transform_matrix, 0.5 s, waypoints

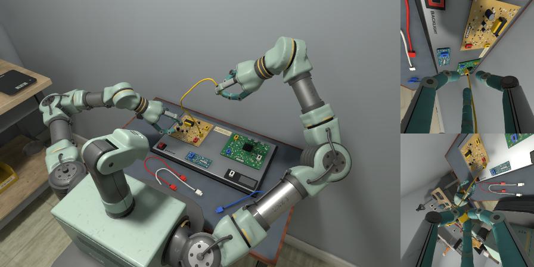R 471 -57 1250, -1 71 -71, -87 -36 -35, 12, tips 0 -15 146, 8 5 144, -15 9 146. L 468 134 1024, 45 -58 -68, 80 61 0, 35, tips 0 27 147, 22 -12 147, -22 -12 147. Base. Camera -172 -312 1744, 63 33 -71, 47 -88 1
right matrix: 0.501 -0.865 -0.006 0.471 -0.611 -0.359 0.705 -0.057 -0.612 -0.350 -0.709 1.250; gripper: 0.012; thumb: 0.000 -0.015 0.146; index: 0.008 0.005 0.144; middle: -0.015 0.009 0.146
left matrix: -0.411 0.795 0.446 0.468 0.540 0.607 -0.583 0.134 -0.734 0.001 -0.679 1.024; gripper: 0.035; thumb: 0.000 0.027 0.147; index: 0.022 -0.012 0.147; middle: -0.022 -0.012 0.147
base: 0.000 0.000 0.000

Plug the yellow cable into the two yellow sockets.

right matrix: 0.506 -0.862 -0.010 0.472 -0.607 -0.365 0.706 -0.058 -0.612 -0.351 -0.709 1.250; gripper: 0.000; thumb: -0.001 -0.004 0.141; middle: -0.004 -0.004 0.138
left matrix: -0.411 0.795 0.446 0.468 0.540 0.606 -0.583 0.135 -0.734 0.001 -0.679 1.024; gripper: 0.018; thumb: 0.000 0.034 0.146; index: 0.008 -0.004 0.147; middle: -0.008 -0.004 0.147
